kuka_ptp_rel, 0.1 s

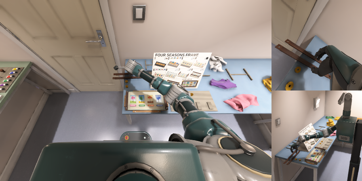R joints 46 11 -63 74 15 -67 55, 627 51 862, 1 1 -100, 100 5 1, 31, tips 15 23 125, 23 70 125, 7 70 125, -10 41 66, -21 40 60. Torso joints 793. Base. Head 0 62. Camera 119 -1 1495, 47 0 -88, 0 -100 0

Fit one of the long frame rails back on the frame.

PTP_REL {A1 -0.04, A2 -1.13, A3 -0.04, A4 -2.36, A5 -0.51, A6 0.87, A7 0.28}
